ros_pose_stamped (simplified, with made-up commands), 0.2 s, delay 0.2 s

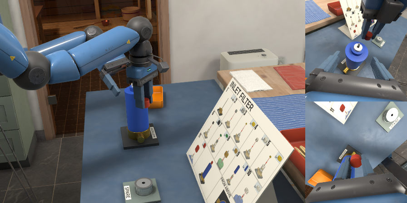R 550 49 178, 0 0 -100, -61 -79 0, 32. L 505 163 183, 49 -61 -62, -78 -63 0, 94. Base. Camera 527 -1035 695, 4 90 -43, 100 -7 -5
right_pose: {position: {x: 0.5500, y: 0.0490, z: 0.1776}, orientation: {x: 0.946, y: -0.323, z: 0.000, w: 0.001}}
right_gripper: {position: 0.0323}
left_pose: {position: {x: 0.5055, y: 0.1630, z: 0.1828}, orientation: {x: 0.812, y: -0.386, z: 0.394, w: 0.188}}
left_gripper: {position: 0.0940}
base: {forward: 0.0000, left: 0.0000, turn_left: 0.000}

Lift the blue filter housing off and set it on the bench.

right_pose: {position: {x: 0.5526, y: 0.0244, z: 0.1285}, orientation: {x: 0.888, y: -0.460, z: -0.001, w: 0.001}}
right_gripper: {position: 0.0248}
left_pose: {position: {x: 0.5264, y: 0.1384, z: 0.1736}, orientation: {x: 0.812, y: -0.386, z: 0.395, w: 0.189}}
left_gripper: {position: 0.0670}
base: {forward: 0.0000, left: 0.0001, turn_left: 0.000}
